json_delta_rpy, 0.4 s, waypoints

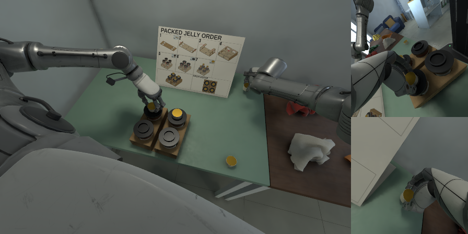R 828 -27 53, 1 0 -100, 97 26 1, 36, tips 14 24 134, 26 76 136, 7 77 135, -11 46 62. L 428 321 120, 0 0 -100, 0 100 0, 37, tips 14 -23 134, 26 -76 135, 7 -77 135, -11 -46 62. Base. Head 28 57. Camera 118 36 667, 48 26 -84, 47 -88 0

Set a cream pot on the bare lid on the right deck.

{"right": {"position": {"x": -77.7, "y": 24.7, "z": 15.2}, "rotation": {"roll": 0.1, "pitch": 0.3, "yaw": 3.6}, "grip": 0.20, "thumb": {"thumb_x": 0.5, "thumb_y": 7.4, "thumb_z": -1.1}, "index": {"index_x": -0.7, "index_y": -3.0, "index_z": -1.2}, "middle": {"middle_x": -0.3, "middle_y": -4.3, "middle_z": -1.2}, "ring": {"ring_x": 0.0, "ring_y": -0.7, "ring_z": 0.4}}, "left": {"position": {"x": 0.2, "y": 0.4, "z": -0.1}, "rotation": {"roll": 0.1, "pitch": 0.0, "yaw": 0.0}, "grip": 0.40, "thumb": {"thumb_x": -0.1, "thumb_y": 1.8, "thumb_z": -0.4}, "index": {"index_x": 0.0, "index_y": -2.2, "index_z": 0.0}, "middle": {"middle_x": 0.0, "middle_y": -2.2, "middle_z": 0.0}, "ring": {"ring_x": 0.0, "ring_y": 0.7, "ring_z": 0.5}}, "base": {"forward": 0.2, "left": 0.3, "turn_left": 0.0}}
